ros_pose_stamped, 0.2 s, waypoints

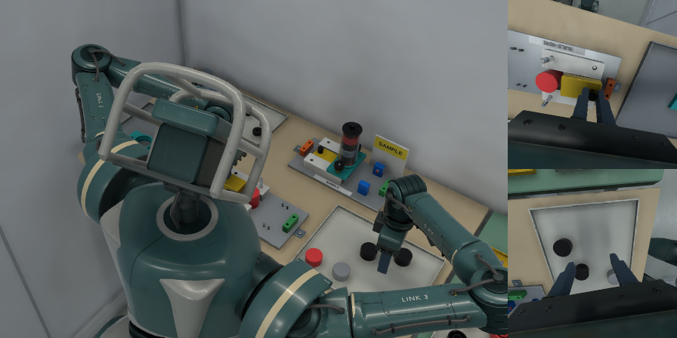R 414 -200 80, -1 0 -100, -96 -26 1, 63. L 352 245 75, 0 1 -100, -11 99 1, 15. Base. Camera -383 -516 1192, 51 46 -72, 68 -74 1
right_pose: {position: {x: 0.4139, y: -0.1996, z: 0.0805}, orientation: {x: 0.794, y: -0.607, z: -0.004, w: 0.005}}
right_gripper: {position: 0.0631}
left_pose: {position: {x: 0.3521, y: 0.2452, z: 0.0749}, orientation: {x: -0.054, y: 0.999, z: 0.005, w: 0.003}}
left_gripper: {position: 0.0147}
base: {forward: 0.0000, left: 0.0000, turn_left: 0.000}

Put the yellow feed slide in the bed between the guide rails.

left_pose: {position: {x: 0.3544, y: 0.2416, z: 0.0734}, orientation: {x: -0.049, y: 0.999, z: 0.005, w: 0.003}}
left_gripper: {position: 0.0078}
